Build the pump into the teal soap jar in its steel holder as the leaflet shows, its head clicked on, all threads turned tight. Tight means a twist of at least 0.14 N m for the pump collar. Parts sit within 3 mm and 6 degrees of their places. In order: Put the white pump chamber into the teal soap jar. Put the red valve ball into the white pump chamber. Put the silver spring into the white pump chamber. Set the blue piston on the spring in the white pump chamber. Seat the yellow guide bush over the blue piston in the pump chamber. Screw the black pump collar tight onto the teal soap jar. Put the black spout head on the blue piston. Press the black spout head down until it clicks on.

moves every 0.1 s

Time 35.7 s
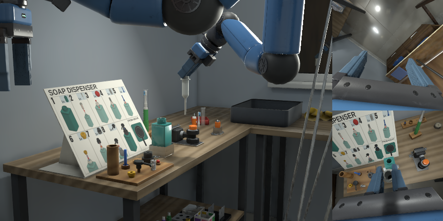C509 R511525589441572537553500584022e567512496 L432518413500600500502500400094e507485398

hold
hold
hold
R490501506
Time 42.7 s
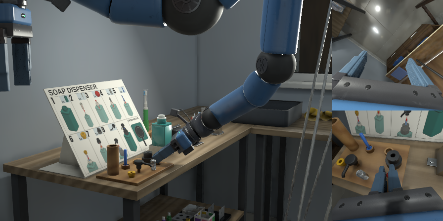C509 R487592561420560508510500600011e566512498 L432518413500600500502500400094e507485398

R501499500
R501490501
R502480504500502500500
R506475514500507500500
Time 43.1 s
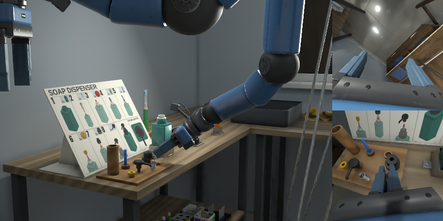C509 R488586563421560510512500599011e567512496 L432518413500600500502500400094e507485398

R511472522500511500500
R514469529500513500500
R516468533500514500500
R516467535500514500500
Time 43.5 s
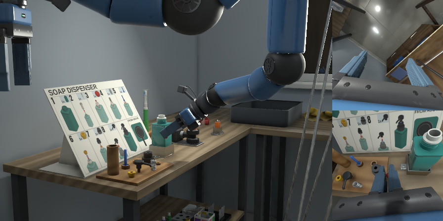C509 R494572576424560525532500595011e569512491 L432518413500600500502500400094e507485398

R516467534500513500500
R516467533501513500500
R515469531501513500500
R512475524500510500500
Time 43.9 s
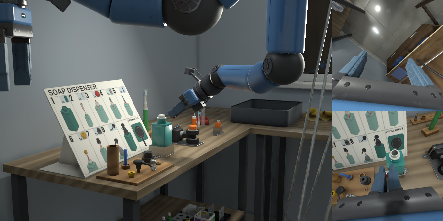C509 R501558590431560540550500587011e569513492 L432518413500600500502500400094e507485398

R508483516500506500500
R504492509500503500500
R501498503
hold
hold
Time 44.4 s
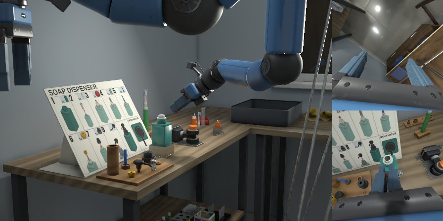C509 R503555593432560542553500585011e568513493 L432518413500600500502500400094e507485398

hold
hold
R500500499
hold
R500499499
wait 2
R490501507
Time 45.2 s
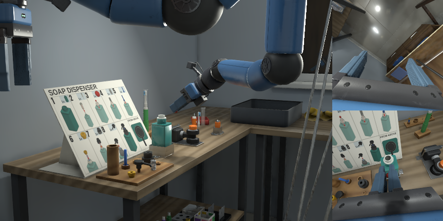C509 R503555593432560542553500585011e568513493 L432518413500600500502500400094e507485398

R479502515
R474502519
R475503518
R483505512
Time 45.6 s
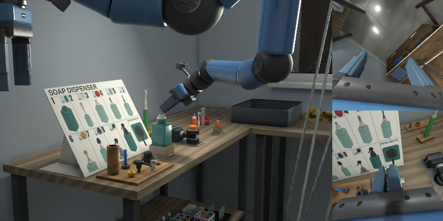C509 R493556599432560542553500585011e564512503 L432518413500600500502500400094e507485398

R492506505
R498506501
R500506500
R501504500
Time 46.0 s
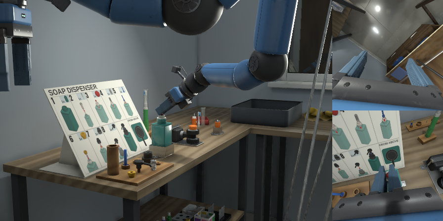C509 R490559602432560542553500585011e563511505 L432518413500600500502500400094e507485398

hold
hold
R500503500500501499540
R500503500500501499540
